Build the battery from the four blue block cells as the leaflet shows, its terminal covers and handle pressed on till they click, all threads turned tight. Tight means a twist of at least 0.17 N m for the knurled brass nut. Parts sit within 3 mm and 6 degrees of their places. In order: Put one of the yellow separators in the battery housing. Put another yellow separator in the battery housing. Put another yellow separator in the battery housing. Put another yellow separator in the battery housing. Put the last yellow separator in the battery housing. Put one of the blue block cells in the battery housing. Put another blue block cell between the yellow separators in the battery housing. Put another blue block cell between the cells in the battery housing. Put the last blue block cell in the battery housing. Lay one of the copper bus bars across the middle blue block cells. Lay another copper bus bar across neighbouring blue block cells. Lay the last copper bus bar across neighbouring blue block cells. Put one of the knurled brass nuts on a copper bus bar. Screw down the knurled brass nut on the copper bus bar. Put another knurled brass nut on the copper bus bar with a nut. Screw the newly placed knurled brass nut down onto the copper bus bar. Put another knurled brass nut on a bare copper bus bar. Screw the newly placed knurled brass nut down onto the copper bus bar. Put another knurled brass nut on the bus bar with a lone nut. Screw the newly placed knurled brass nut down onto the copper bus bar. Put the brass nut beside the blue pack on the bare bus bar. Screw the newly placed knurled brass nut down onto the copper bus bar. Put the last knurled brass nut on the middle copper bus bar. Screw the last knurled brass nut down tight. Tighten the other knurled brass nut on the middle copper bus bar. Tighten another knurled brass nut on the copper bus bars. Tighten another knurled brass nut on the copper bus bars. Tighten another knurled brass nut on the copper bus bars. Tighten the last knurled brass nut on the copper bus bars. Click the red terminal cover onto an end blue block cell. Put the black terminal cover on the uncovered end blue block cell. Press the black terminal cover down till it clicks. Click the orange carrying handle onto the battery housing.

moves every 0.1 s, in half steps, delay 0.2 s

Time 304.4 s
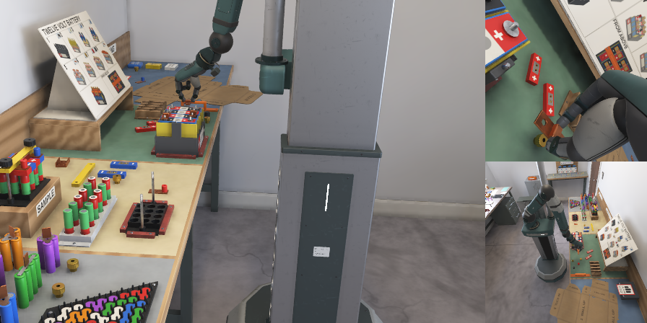C522 R458626704503596528400500509008t515530624i516560626m507545563e513492678

R483478503
hold
Ri501492498
hold
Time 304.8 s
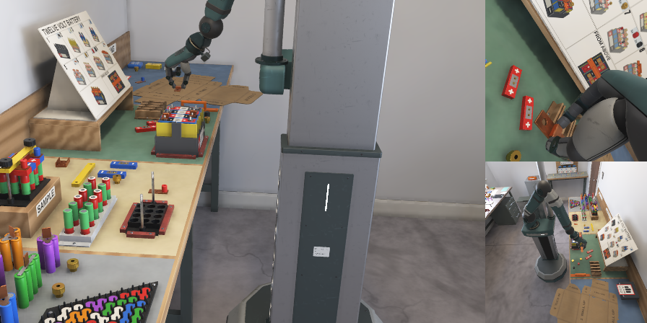C522 R451617706502596528400500507007t516530624i516560626m507545563e517488675

B499500500
B491500500
B477500500
B461500500
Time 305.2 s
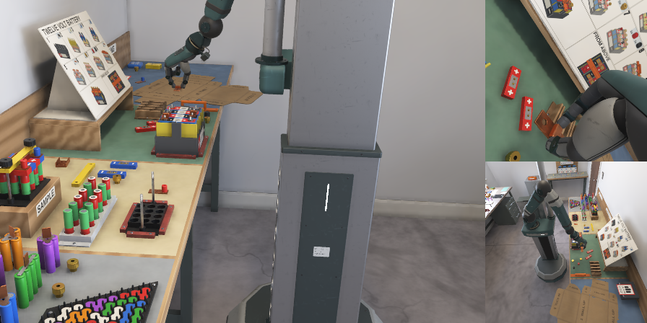C522 R451617706502596528400500507008t516530624i516560626m507544563e517488675

B450500500
B444500499
B445500499
B452500500
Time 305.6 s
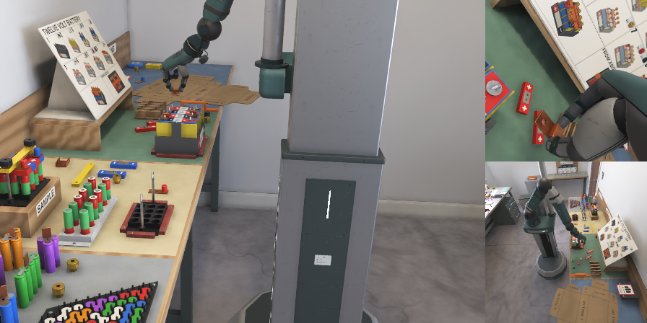C522 R450617691502596528400500507008t516530624i516560626m507544563e516488661

B464500500
B481500500
hold
hold
